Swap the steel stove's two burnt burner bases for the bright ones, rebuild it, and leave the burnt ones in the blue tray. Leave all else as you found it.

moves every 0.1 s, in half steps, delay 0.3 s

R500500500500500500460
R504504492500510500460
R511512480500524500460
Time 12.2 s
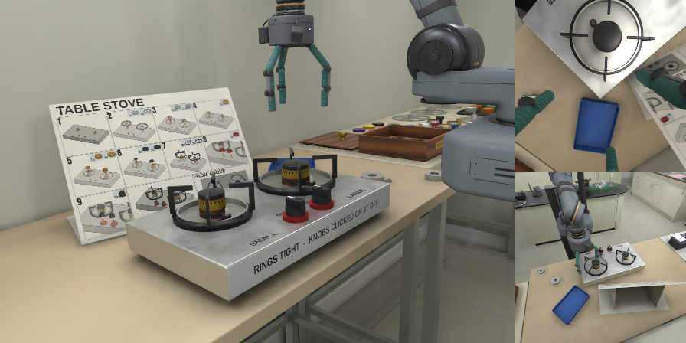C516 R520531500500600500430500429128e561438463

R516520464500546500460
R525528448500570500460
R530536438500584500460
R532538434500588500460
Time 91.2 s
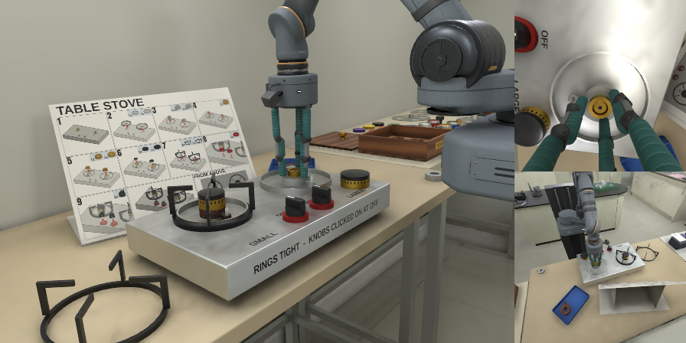C516 R518560474500600500403500477039e546445443

R502500499500388500500
R500500500500388500500
R500500500500388500500
R500500500499388498500
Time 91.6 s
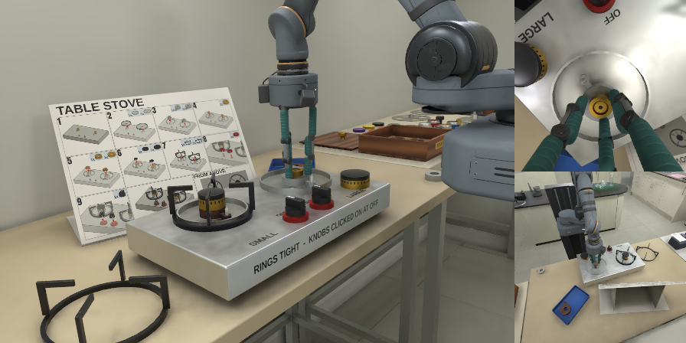C516 R518560474500600500452500413039e546443445

R500500500499388498500
R500500500500388500500
R500500500498388501500
R500500500500388500500e502498506
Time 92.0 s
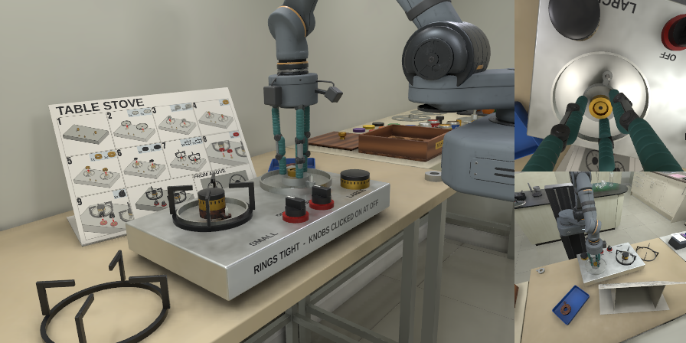C516 R518560474500600500532500405039e546442447

R500502500500388500500
R500500500500394500461
R500500500500430500500
R500500500500468500500
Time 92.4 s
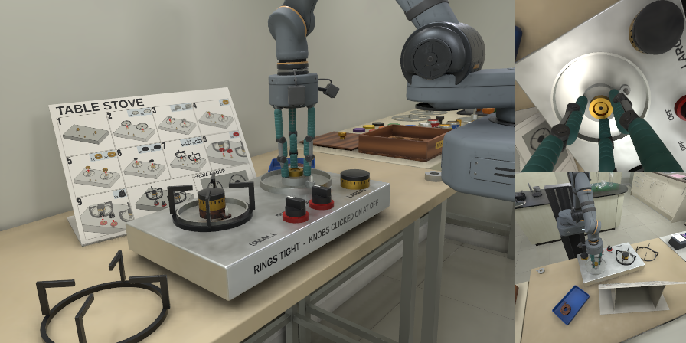C516 R518560474500600500592500460039e547441449

hold
hold
R501500502500524500500
R501500502500550500500
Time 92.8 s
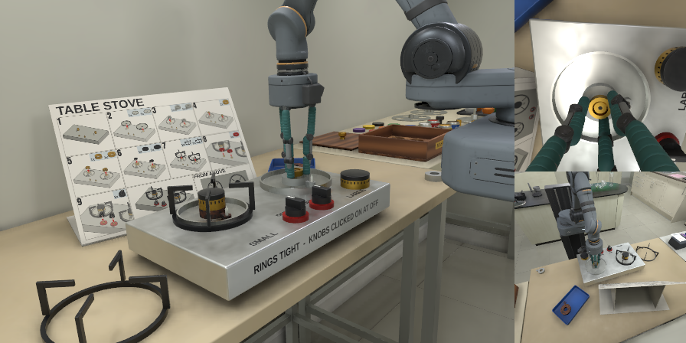C516 R518560474500600500600500503033e547441451

R501500502500578500500
R501500502500598500500
R501500502500606500500
R501500502500608500500
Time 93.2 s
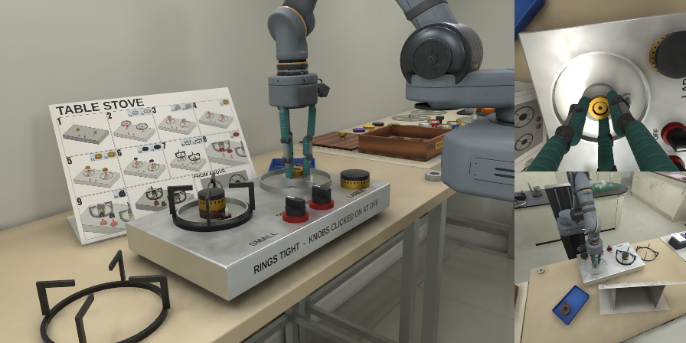C516 R518560474500600500598500479032e547441450

R501500502500610500500
R501500502500608500500e497506485
R501500502500608500500
R501500502500608500500
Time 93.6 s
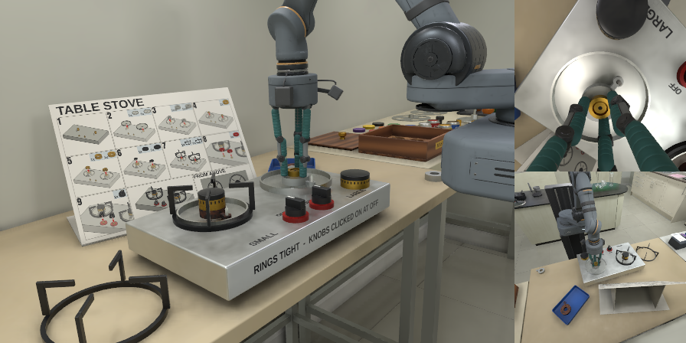C516 R518561474500600500554500416032e546442449

R501500502500608500500
R501500502500608500500
R501500502500608500500
R501500502500608500500
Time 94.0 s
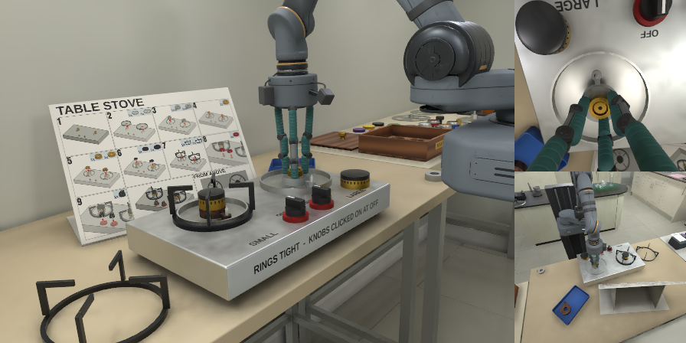C516 R518561474500600500477500403032e546443446

R501500502500608500500
R501500502500610500500
R500500500500610500500
R500500500500608500500
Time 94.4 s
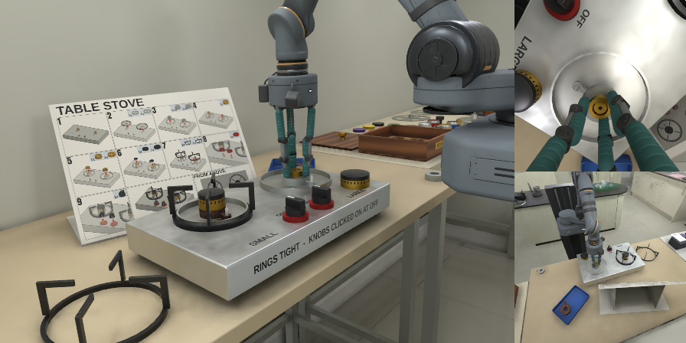C516 R518561474500600500414500449032e545444445

R500500500500608500500
R501500502500608500500
R501500502500608500500
R500500500500608500500
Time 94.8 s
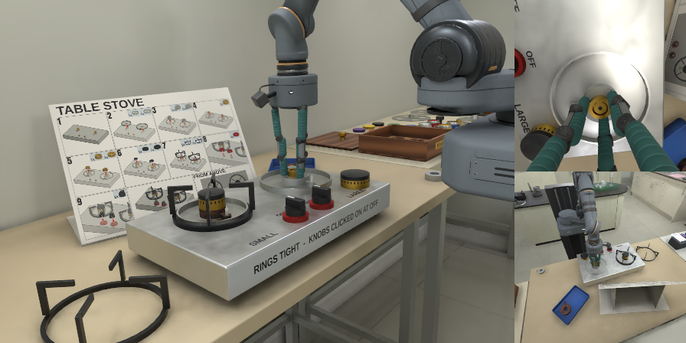C516 R518561474500600500404500527032e545445443

R500500500500608500500
R500500500500608500500
R500500500500610500500e502512489
R500500500500608500500
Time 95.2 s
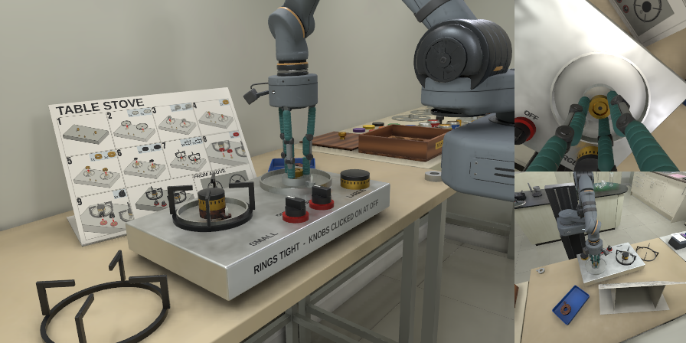C516 R518561474500600500452500588032e546446442

R500500500500584500500
R498500501500558500500
R500500503500534500500
hold
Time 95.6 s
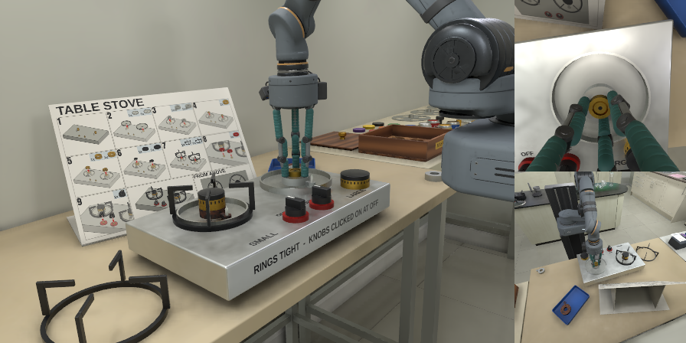C516 R518561474500600500523500597033e546447440

R501500502500504500500
hold
R500500500500502500510
R500500500500500500507
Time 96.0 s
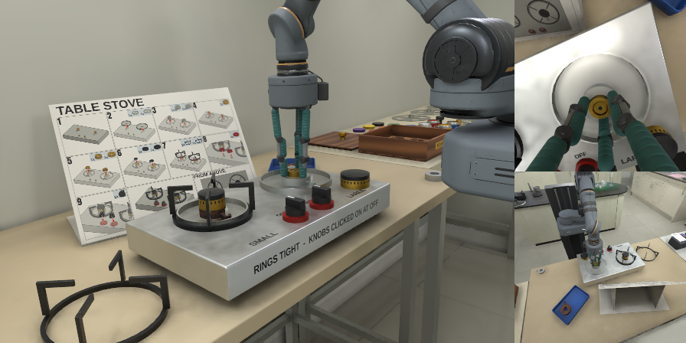C516 R518561474500600500541500591032e546448440

hold
hold
hold
R500500500
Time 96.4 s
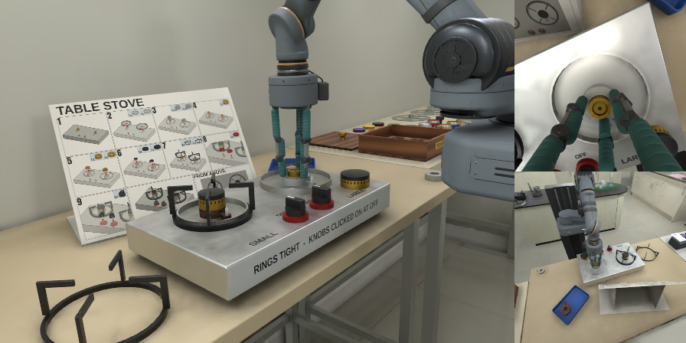C516 R518561474500600500542500591039e546448440

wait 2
R500500500500468500500
R500500500500434500500
R500500500500408500500
R500500500500394500500
R500500500500390500500
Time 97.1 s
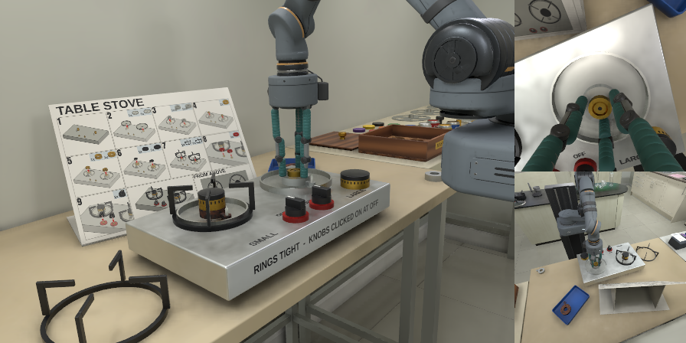C516 R518561474500600500533500594039e546448440

R500500500500388500500
R500500500500388500500
R500500500500394500461
R500500500498430501500
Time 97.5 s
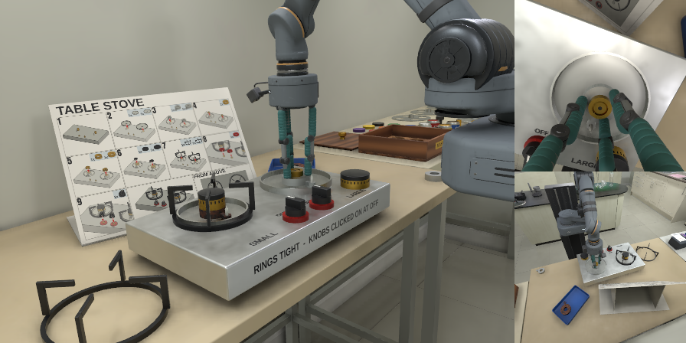C516 R518561474500600500461500592039e546446441

R501500502498470501500
R501500502500492500500
hold
hold
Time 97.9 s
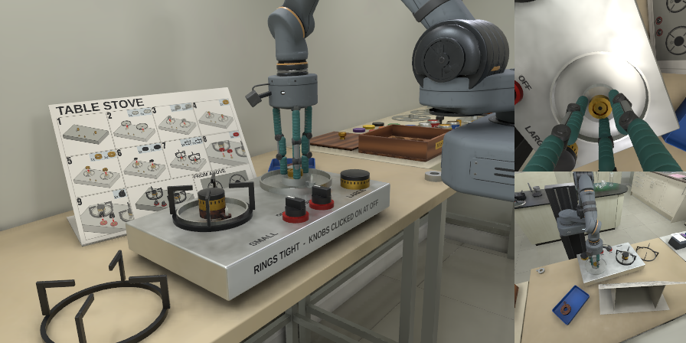C516 R518561474500600500410500544035e546445442

hold
hold
R500500500500542500500
R500500500500586500500
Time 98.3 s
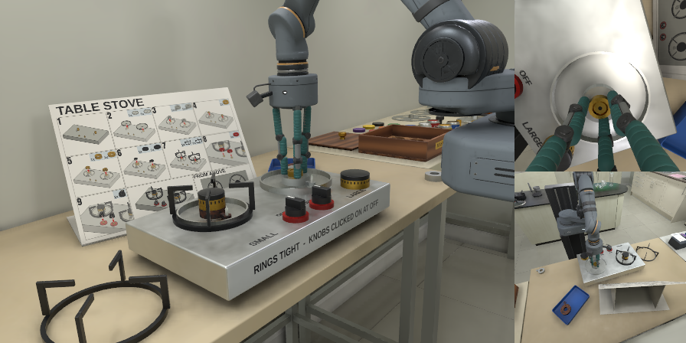C516 R518561474500600500409500541033e546445443

R500500500500610500500
R500500500500616500500
R500500500500622500500
R500500500500628500500
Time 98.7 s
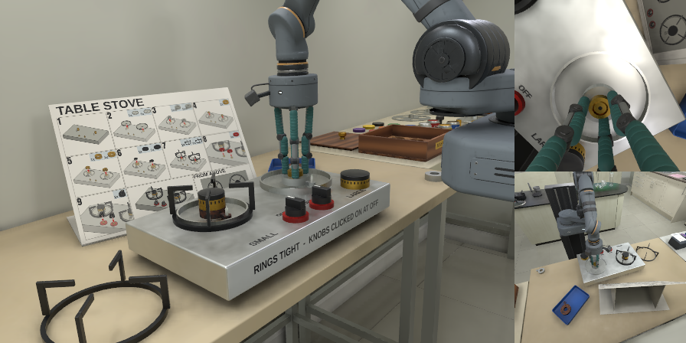C516 R518561474500600500424500565033e546445442

R500500500500632500500
R500500500500612500500
R501500502500592500500
R500500500500558500500e503508490
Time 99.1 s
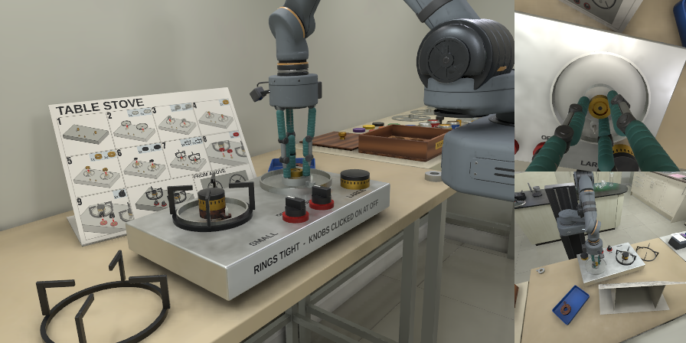C516 R518561474500600500496500600033e546446441

R500500500500530500500
hold
hold
R498498501500504500500
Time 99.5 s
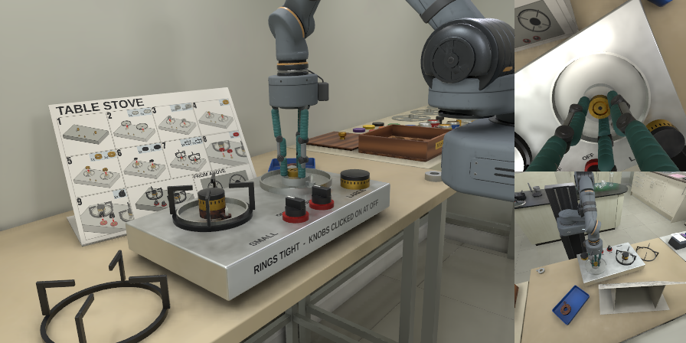C516 R518561474500600500554500584032e546448440

R500496500500502500500
R500494500
hold
hold
R500494500500502500510
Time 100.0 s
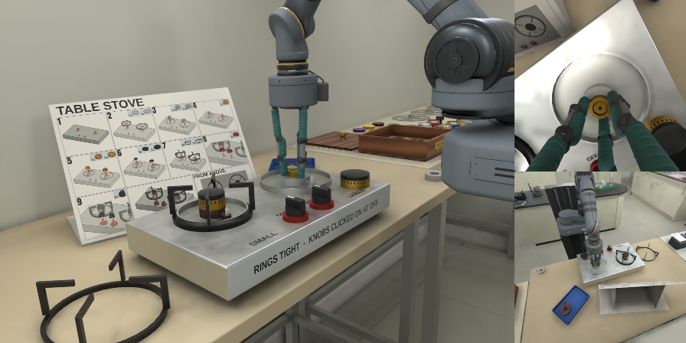C516 R518561474500600500558500582032e546448439

R500494500500502500509
hold
hold
hold
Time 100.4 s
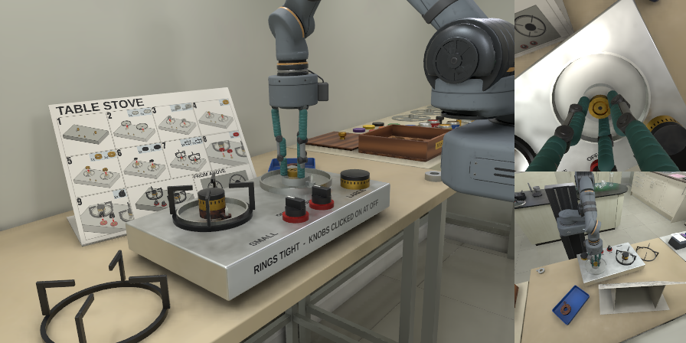C516 R518560474500600500558500582035e546448439

hold
hold
R500488500
R503476500500498500540
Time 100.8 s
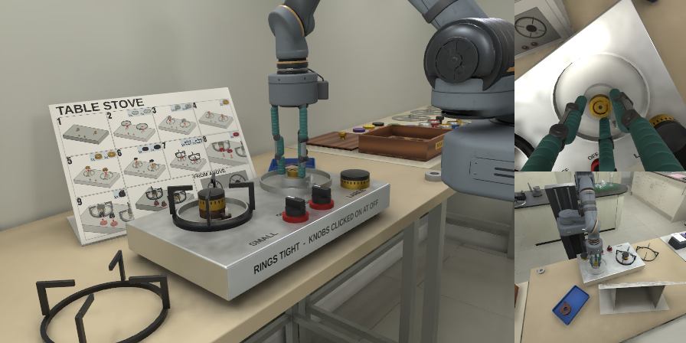C516 R518560474500600500558500581041e546448439

R515470497500486500500
R530470491500470500500
R553478485500446500500
R571488480500426500500
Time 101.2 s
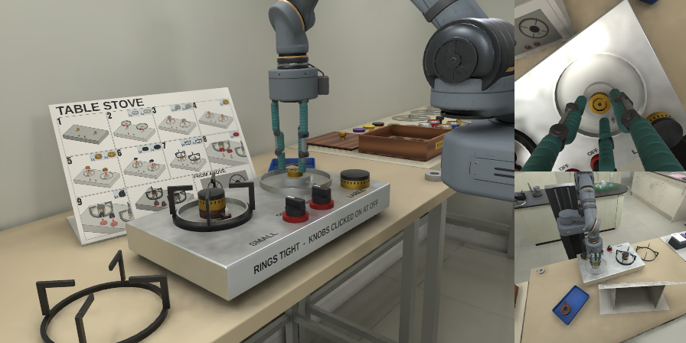C516 R518557474500600500557500582043e547447438

R580496478499418498500
R582500477499416498500
R574502480499416498500
R565504481499418498500
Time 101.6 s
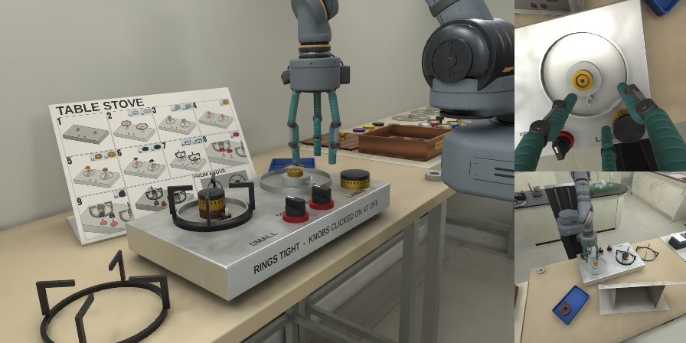C516 R531553470499600500517500599075e555441434

R547508487500430497500
R530512494500446497500
R513508498499470498500
R504504499499490498500
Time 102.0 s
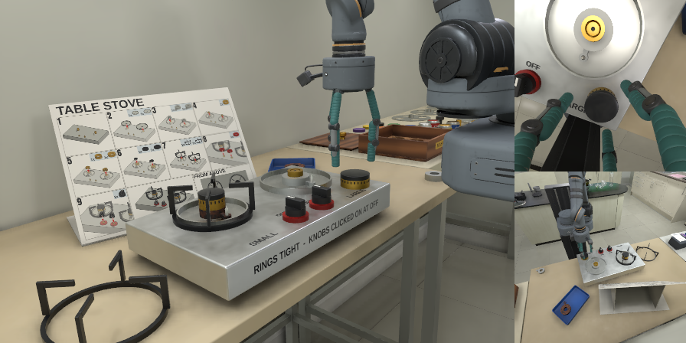C516 R546553466499600500458500591081e563437430

hold
R499500498500500500500
hold
hold
